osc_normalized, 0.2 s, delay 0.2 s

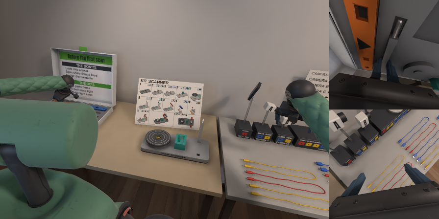R 653 -710 255, 32 -35 -88, -53 -84 14, 110. L 807 648 47, 0 50 -86, -100 -1 0, 15. Base. Camera -105 -267 679, 85 16 -50, 21 -98 6

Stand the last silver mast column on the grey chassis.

[0.000, 0.000, 0.000, 0.000, 0.000, 0.000, -1.00, 0.001, -0.001, 0.086, -0.011, 0.007, 0.000, 0.85, 0.000, 0.000, 0.000]
